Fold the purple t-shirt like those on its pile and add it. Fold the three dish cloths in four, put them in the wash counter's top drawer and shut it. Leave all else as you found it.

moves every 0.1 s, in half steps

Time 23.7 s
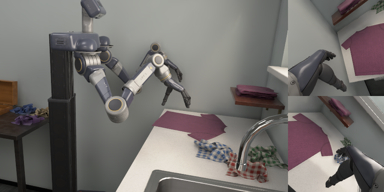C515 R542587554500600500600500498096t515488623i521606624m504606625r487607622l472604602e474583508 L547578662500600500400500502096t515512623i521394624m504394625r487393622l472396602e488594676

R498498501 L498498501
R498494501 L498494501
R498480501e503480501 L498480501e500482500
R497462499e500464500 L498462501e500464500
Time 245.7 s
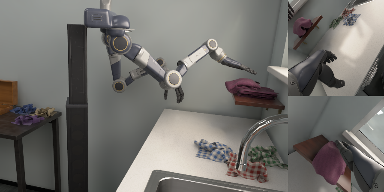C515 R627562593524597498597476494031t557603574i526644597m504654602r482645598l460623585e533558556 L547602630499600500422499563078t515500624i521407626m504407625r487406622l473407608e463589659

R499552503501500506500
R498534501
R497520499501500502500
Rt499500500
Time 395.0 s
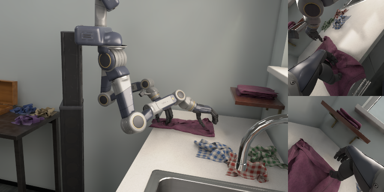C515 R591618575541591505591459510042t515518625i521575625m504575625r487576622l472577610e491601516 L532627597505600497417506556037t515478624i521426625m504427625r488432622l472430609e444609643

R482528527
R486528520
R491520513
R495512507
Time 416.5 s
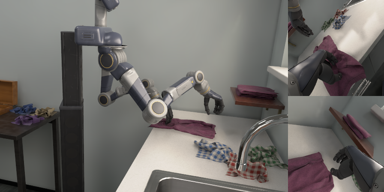C515 R596602576510599504594489532026t515526624i521567625m504567625r487568621l473569610e515584513 L532627597505600497417506556036t515478624i521426625m504427625r488432622l472430609e444609643

R502496508497510504500
R501496506498506501500
hold
R498498501500500500500
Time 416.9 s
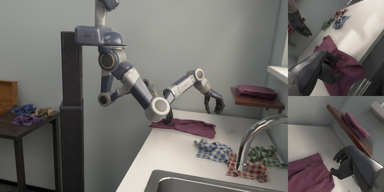C515 R596601577509600502596491527026t515526624i521567625m504567625r487568621l473569610e517583515 L532627597505600497417506556036t515478624i521426625m504427625r488432622l472430609e444609643

hold
hold
R496500500500496500500t500496500i500505500m500505500r500505500l500505500
R496502500500492500500
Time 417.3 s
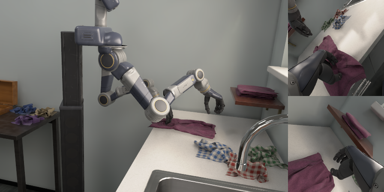C515 R596601577508600503595491529031t514524624i521570625m504570625r487570622l473572610e517583515 L532627597505600497417506556036t515478624i521426625m504427625r488432622l472430609e444609643

R494508496498486501500
R492512493498482501500i500501500m500501500
R491512491499476503500
R491514491499472503500
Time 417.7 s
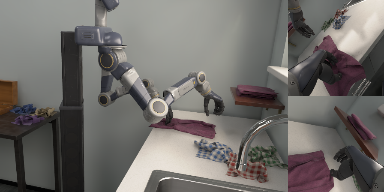C515 R595604575507600503590493543035t514522624i521572625m504572625r487573622l473574610e515584513 L532627597505600497417506556036t515478624i521426625m504427625r488432622l472430609e444609643

R491516491498472501500
R489516492498472501500
R488516490497470504500
R490514489497470504500
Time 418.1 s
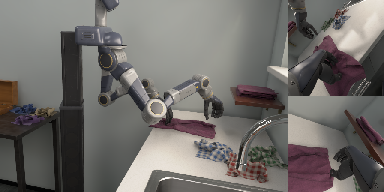C515 R593608573504600502578495562035t514522624i521572625m504572625r487573622l473574610e514584510 L532627597505600497417506556036t515478624i521426625m504427625r488432622l473430609e444609643

R491514491498472501500e500490487
R489514492498472501500
R488516490499472503500
R491516491499472503500
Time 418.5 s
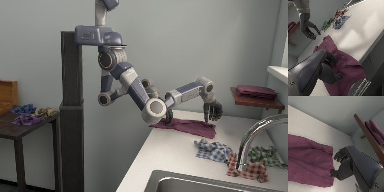C515 R591611570502600502563497577035t514522624i521572625m504572625r487573622l473574610e513583507 L532627597505600497417506556036t515478624i521426625m504427625r488432622l473430609e444609643

R491514491497470504500
R491514491496472502500
R492514493498474501500
R490512494499478503500
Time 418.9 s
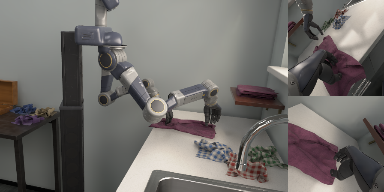C515 R590615568501600501546499589035t514522624i521572625m504572625r487573622l473574610e514581507 L532627597505600497417506556036t515478624i521426625m504427625r488432622l473430609e444609643

R494506496499484503500
R495504498498490501500
hold
hold
hold
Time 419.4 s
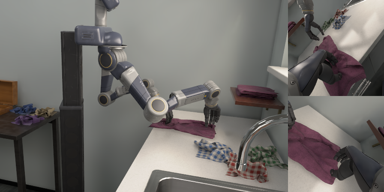C515 R589616568500600500540500592035t514522624i521572625m504572625r487573622l473574610e515581507 L532627597505600497417506556036t515478624i521426625m504427625r488432622l472430609e444609643

R497506499
R499516498
R499524498499500498500
R499528498
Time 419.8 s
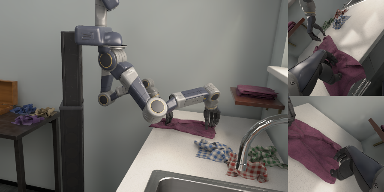C515 R589620567500600500540500592035t514522624i521572625m504572625r487573622l473574610e514582508 L532627597505600497417506556036t515478624i521426625m504427625r488432622l472430609e444609643

R498530496499502498500
R498530496
R498524496
R497518499499500498500
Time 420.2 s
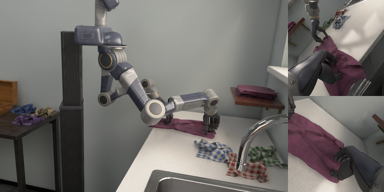C515 R589626566501600499541500591035t514522624i521572625m504572625r487573622l473574610e512584508 L532627597505600497417506556036t515478624i521426625m504427625r488432622l473430609e444609643

R498510501
hold
hold
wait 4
R496496502
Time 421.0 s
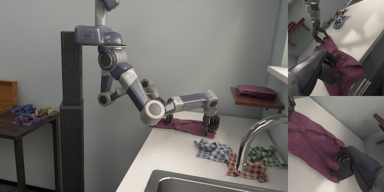C515 R589627566502600499541500591035t514522624i521572625m504572625r487573622l473574610e512585509 L532627597505600497417506556036t515478624i521426625m504427625r488432622l472430609e444609643

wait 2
R498500501
Rt501504500i500496500m500495500r500496500l500497500
Rt501505500i500495500r500495500l500496500
Rt500505500m500495500r500495500l500496500
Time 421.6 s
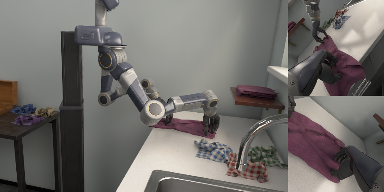C515 R589627566502600499541500591029t515525624i521569625m504568625r487569622l472572610e512585509 L532627597505600497417506556036t515478624i521426625m504427625r488432622l473430609e444609643

Rt500504500i500495500m500495500r500495500l500495500
Rt500504500i500495500m500495500r500495500l500495500
Rt500504500i500495500m500495500r500495500l500494500
Rt500504500i500495500m500494500r500495500l500494500
